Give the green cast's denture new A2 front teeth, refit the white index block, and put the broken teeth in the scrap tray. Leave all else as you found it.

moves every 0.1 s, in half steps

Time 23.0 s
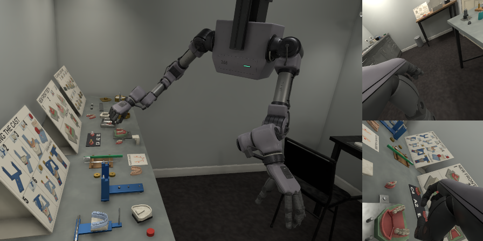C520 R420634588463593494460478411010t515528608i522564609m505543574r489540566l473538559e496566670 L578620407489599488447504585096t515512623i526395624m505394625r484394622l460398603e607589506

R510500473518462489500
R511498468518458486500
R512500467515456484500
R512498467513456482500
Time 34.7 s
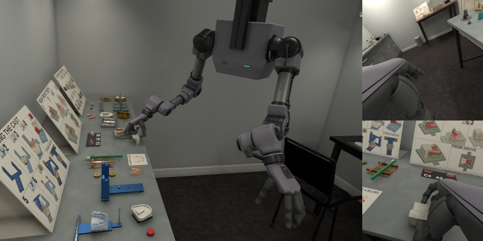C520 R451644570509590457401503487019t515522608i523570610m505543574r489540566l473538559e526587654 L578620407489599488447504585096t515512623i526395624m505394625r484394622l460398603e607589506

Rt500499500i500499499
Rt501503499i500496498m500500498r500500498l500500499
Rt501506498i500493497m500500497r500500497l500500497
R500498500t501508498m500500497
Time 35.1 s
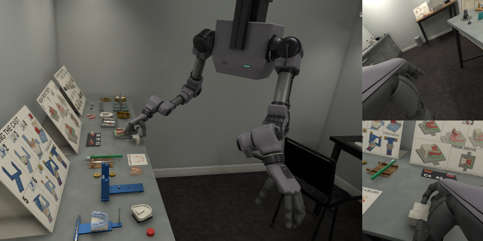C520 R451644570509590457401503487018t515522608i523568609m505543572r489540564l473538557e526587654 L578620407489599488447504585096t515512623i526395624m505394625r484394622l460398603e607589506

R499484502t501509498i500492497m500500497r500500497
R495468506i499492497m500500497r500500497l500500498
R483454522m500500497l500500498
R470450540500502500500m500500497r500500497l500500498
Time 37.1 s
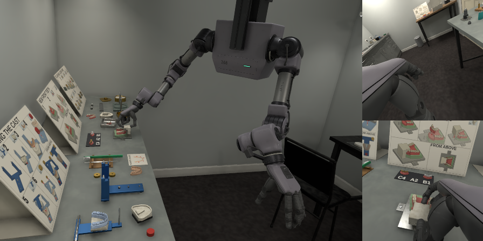C520 R435640593512589457401508489018t515523608i523568609m505545562r488543556l472540551e501562675 L578620407489599488447504585096t515512623i526395624m505394625r484394622l460398603e607589506

R498510499
R499510502
R500508500
R500504500
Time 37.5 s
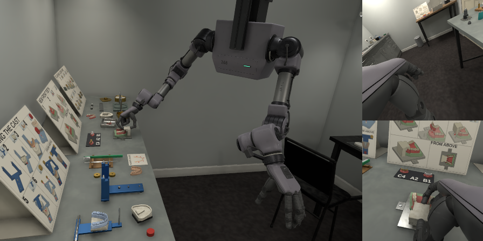C520 R435642593512589457401508489018t515523608i523568609m505545562r488543556l472540551e502564674 L578620407489599488447504585096t515512623i526395624m505394625r484394622l460398603e607589506

R500502500
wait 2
Rt501506498i499494498
Rt501502499i500498499
Rt500499500i500501500
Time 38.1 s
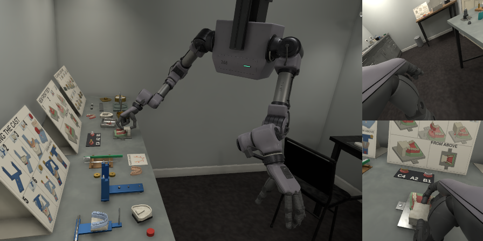C520 R435642593511590457401508489019t515523608i523569609m505545562r488543556l472540551e502564674 L578620407489599488447504585096t515512623i526395624m505394625r484394622l460398603e607589506

hold
Rt500498500
Ri500501500
Rt500496501i500503500
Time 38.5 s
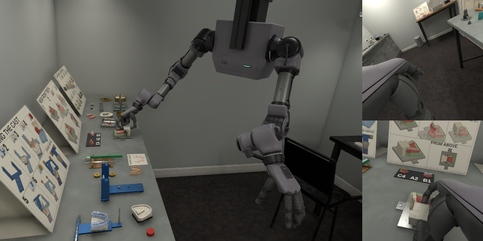C520 R435642593511590457401508489021t515521608i523570609m505545562r488543556l472540551e502564674 L578620407489599488447504585096t515512623i526395624m505394625r484394622l460398603e607589506

Rt500492501i501508500m500499503r500499503l500499502
Rt501494500m500498507r500499505l501498505
Rm500498508r500499505l501497506
R500496500t500500499i500501500m500499507r500499505l500498506
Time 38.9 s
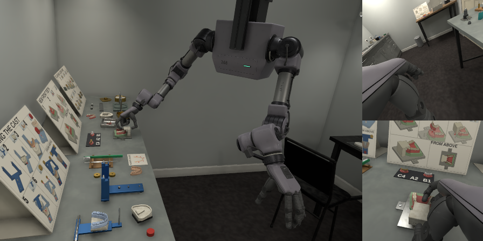C520 R435642593512590457401508489031t515514609i524578609m505543568r488542560l473538555e502564674 L578620407489599488447504585096t515512623i526395624m505394625r484394622l460398603e607589506

R499480502t500501500m500501505r500499505
R500462500r500499504
R499446494m500501502r500499503l500500501
R502436484
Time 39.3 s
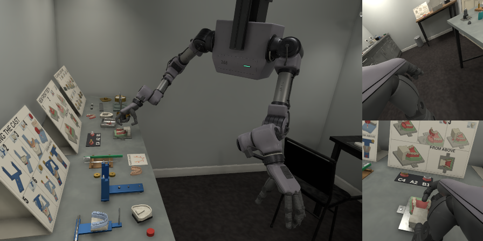C520 R435635593511590457401507489030t515515609i524578609m505544573r489541565l473537559e496555678 L578620407488599488447504585096t515512623i526395624m505394625r484394622l460398603e607589506

R507434460
R511436441
R516440432
R513448435
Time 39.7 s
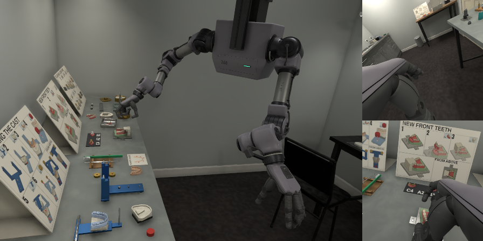C520 R437621582511590457401507489030t515515609i524578609m505544574r489540566l473537559e486547676 L578620407489599488447504585096t515512623i526395624m505394625r484394622l460398603e607589506

R512460447
R508474463
R503486482
R501496496
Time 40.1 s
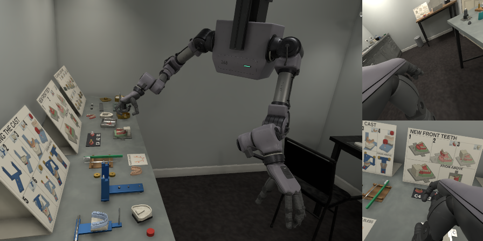C520 R439614573512590457401508489030t515515609i524578609m505544574r489540566l473537559e490558672 L578620407489599488447504585096t515512623i526395624m505394625r484394622l460398603e607589506

hold
hold
hold
hold
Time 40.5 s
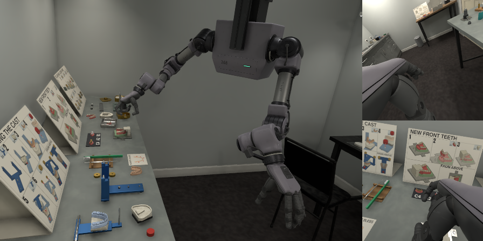C520 R439614573511590457401508489030t515515609i524578609m505544574r489540566l473537559e490558672 L578620407489599488447504585096t515512623i526395624m505394625r484394622l460398603e607589506

hold
hold
hold
hold
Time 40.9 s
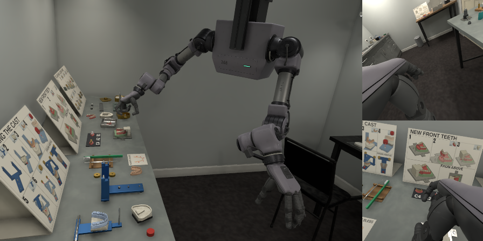C520 R439614573511590457401508489030t515515609i524578609m505544574r489540566l473537559e490558672 L578620407489599488447504585096t515512623i526395624m505394625r484394622l460398603e607589506

done
